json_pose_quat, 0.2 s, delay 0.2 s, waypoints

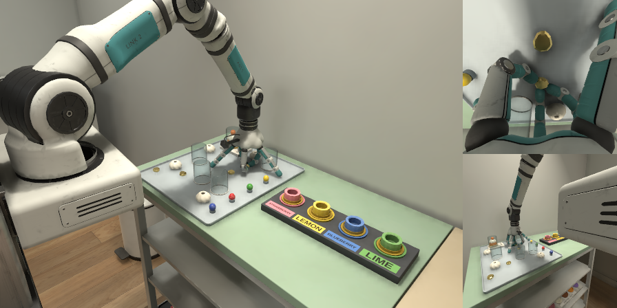R 643 176 3, 0 0 -100, 79 61 0, 19, tips 0 -19 132, 113 -36 129, 11 16 132, -8 12 132, -113 -37 129. Base. Camera -27 -618 581, 54 71 -45, 80 -60 0
{"arm": {"position": [0.643, 0.176, 0.003], "rotation": [0.001, 0.440, 0.898, 0.001], "gripper": 0.019, "thumb": [0.000, -0.019, 0.132], "index": [0.113, -0.036, 0.129], "middle": [0.011, 0.016, 0.132], "ring": [-0.008, 0.012, 0.132], "little": [-0.113, -0.037, 0.129]}, "base": [0.000, 0.000, 0.000]}

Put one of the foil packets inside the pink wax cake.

{"arm": {"position": [0.641, 0.174, 0.033], "rotation": [0.000, 0.434, 0.901, 0.001], "gripper": 0.015, "thumb": [0.000, -0.016, 0.132], "index": [0.109, -0.035, 0.132], "middle": [0.010, 0.013, 0.132], "ring": [-0.009, 0.011, 0.131], "little": [-0.108, -0.035, 0.133]}}
